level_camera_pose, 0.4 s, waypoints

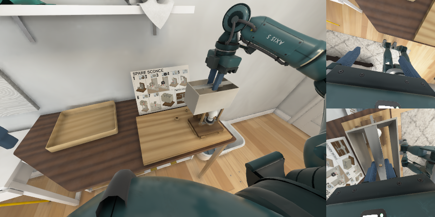R 201 230 388, -1 100 0, 29 0 -96, 24. L -365 195 95, 0 100 0, 95 0 31, 110. Base. Camera 573, 0 68 73, 100 0 0
R550557347499600500529500404024 L409549274500600500595500531110 B500500500

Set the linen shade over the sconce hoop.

R568570350500600500531500405000
